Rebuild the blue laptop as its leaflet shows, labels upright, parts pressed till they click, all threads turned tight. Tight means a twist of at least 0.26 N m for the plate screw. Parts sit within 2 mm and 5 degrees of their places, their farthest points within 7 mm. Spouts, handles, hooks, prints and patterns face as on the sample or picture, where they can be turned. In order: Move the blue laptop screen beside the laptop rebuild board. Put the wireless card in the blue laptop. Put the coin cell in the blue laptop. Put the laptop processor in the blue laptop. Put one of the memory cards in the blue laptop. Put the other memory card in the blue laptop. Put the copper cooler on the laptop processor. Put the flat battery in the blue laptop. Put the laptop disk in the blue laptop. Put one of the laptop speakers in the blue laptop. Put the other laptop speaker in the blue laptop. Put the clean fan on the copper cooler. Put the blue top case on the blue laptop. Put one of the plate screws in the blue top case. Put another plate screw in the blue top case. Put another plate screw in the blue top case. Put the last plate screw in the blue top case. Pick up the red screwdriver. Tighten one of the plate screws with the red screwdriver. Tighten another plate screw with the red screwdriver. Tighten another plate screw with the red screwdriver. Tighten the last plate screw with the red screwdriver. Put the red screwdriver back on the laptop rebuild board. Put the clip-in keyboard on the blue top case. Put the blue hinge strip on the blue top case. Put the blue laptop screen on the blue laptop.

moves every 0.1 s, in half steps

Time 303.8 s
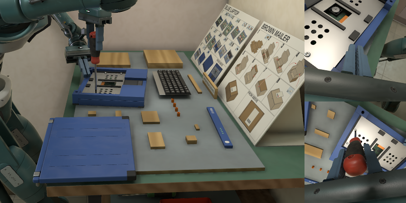C522 R458581551498600499431500573033e481528480 L444618597535556425409502459003e382555690

R500502502
R502508502
R502512500500506502500
R500510500500542502500
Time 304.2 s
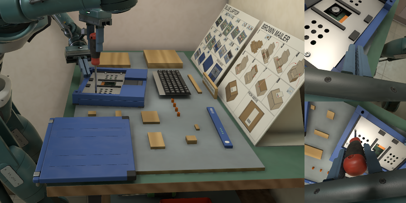C522 R458582551498600499435500576033e481528480 L444618597535556425409502459003e382555690

R500508500500582500500
R500508500500602500500
R500506500500600500500
R500506500500566500500e496488496
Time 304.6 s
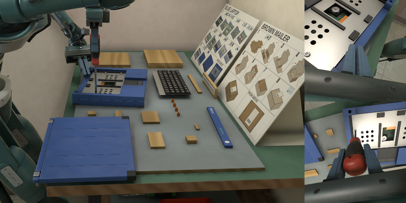C522 R458582551498600499495500600033e481526480 L444618597535556425409502459003e382555690

hold
R502506500500512502500
hold
R502506500502510502500
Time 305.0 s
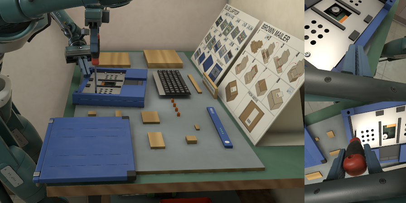C522 R457582551498600499497500600033e480525480 L444618597535556425409502459003e382555690

R502506500502498500500
R502502500500488500500
R500496502500486500500
R500488500
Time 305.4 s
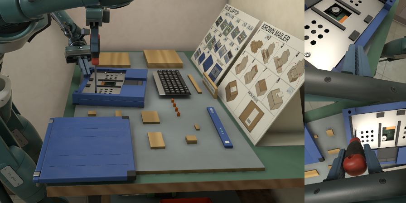C522 R457582551498600499490500599033e480526480 L445618597535556425409502459003e382555690

R500488500
hold
hold
hold
R502490502500456500500
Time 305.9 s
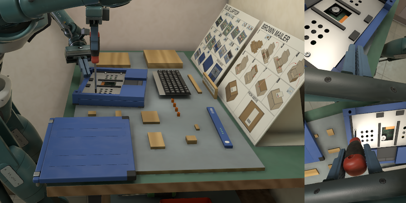C522 R457581551498600500490500599033e480525479 L444618597535556425409502459003e382555690

R502484500500412500500
R506486501500394500500
R510490501500394500500
R512494501500392500500e504514502
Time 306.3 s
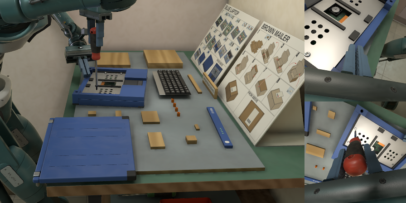C522 R458578551498600499435500576033e481528480 L444618597535556425409502459003e382555690

R512498501500392500500e502510500
R514498502500392500500
R514500502500392500500
R512500501500392500500
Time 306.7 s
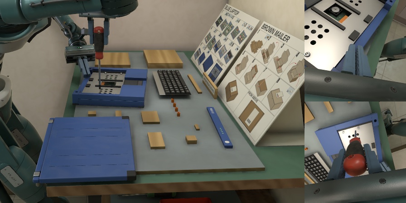C522 R461577552499600499400499496033e482531480 L444618597535556425409502459003e381555690

R512500501500392500500
R514502502500394500500
R514502504500394500500e502514500
R514500504500392500500e502514498
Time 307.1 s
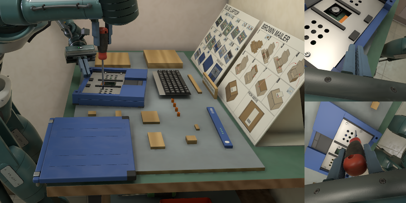C522 R464578552500600499425500433033e482535481 L444618597535556425409502459003e381555690

R514500502500392500500e500512498
R516502502500392500500e500512498
R518502502500400500500e497492492
R512500501500438500500e497484494
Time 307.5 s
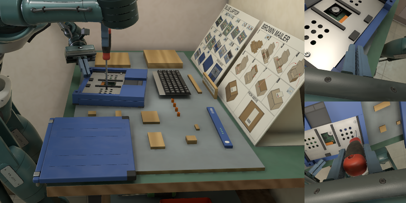C522 R467578552500600500503500400033e482536480 L444618597535556425409502459003e381555690

R504500500500476500500e498492496
hold
hold
R523504494
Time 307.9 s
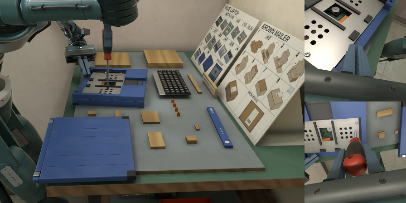C522 R467578552500600500514500401033e482536480 L444618597535556425409502459003e382555690

R540510488
R531512491
R512512497
R502512502
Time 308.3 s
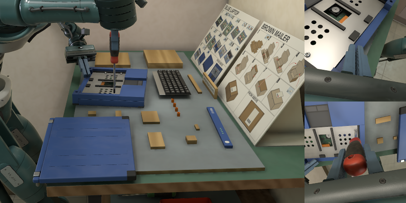C522 R473581551500600501514500401033e481537477 L445618597535556425409502459003e382555690

R500512502
hold
R500506500
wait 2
R502506500500544500500
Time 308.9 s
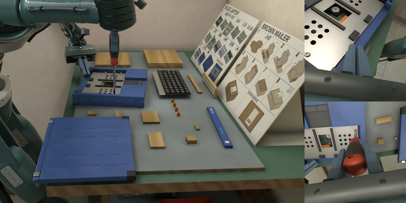C522 R473581551501600501514501401033e481538477 L444618597535556425409502459003e382555690

R500508500498590500500
R500508500498610500500e500488500
R500506498500610500500e498488500
R500506498500612500500
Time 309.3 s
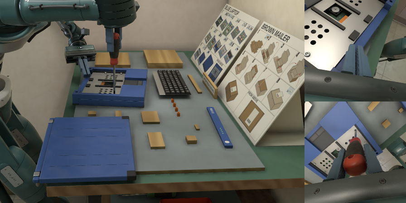C522 R473582551501600500445500416033e481536477 L444618597535556425409502459003e382555690

R500506500500612500500
R500506500498610500500
R500506500500612500500e498486502
R500506500500612500500
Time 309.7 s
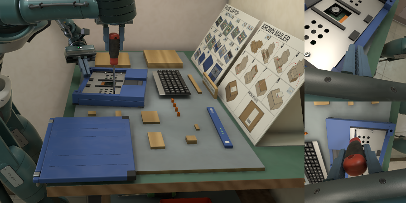C522 R472582551500600499402500482033e481534477 L444618597535556425409502459003e382555690

R500506500500612500500
R500506502498610500500
R500506502498610500500
R500506500500612500500e498488502
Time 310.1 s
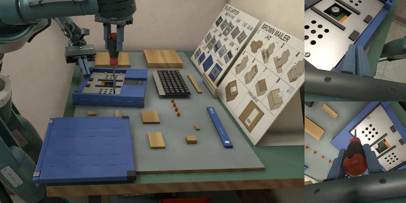C522 R472582551499600498419501559033e481532478 L444618597535556425409502459003e381555690

R500506500500612500500
R502506500500612500500
R502506502500610500500
R502506502500610500500e496486500
